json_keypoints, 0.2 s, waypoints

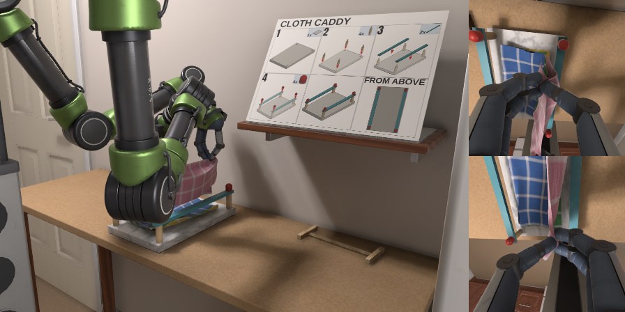R 389 33 200, 0 21 -98, 0 -98 -21, 0, tips 0 5 141, 12 17 145, -12 16 145. L 579 26 199, 0 -2 -100, 0 -100 2, 0, tips 0 0 143, 12 -14 144, -12 -12 146. Base. Camera -344 -738 501, 78 57 -24, 59 -81 1
{"right": {"points": [388.9, 8.1, 316.9, 388.8, 42.8, 201.6, 388.9, 23.2, 197.5], "thumb": [0.0, 4.5, 141.0], "index": [11.5, 17.2, 145.2], "middle": [-11.5, 16.1, 145.2]}, "left": {"points": [579.5, 28.8, 318.7, 579.4, 16.2, 198.9, 579.4, 36.2, 198.5], "thumb": [0.0, -0.1, 142.6], "index": [11.5, -14.1, 144.1], "middle": [-11.5, -12.2, 146.0]}, "base": [0.0, 0.0, 0.000]}

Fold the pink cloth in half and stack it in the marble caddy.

{"right": {"points": [388.8, 0.1, 300.4, 388.9, 37.5, 186.0, 389.0, 18.0, 181.3], "thumb": [0.0, 11.6, 137.1], "index": [11.5, 9.8, 142.7], "middle": [-11.5, 8.2, 142.4]}, "left": {"points": [579.1, 20.5, 301.9, 579.1, 12.2, 181.8, 579.1, 32.5, 182.1], "thumb": [0.0, -10.4, 136.6], "index": [11.5, -10.2, 142.4], "middle": [-11.5, -0.3, 141.4]}}
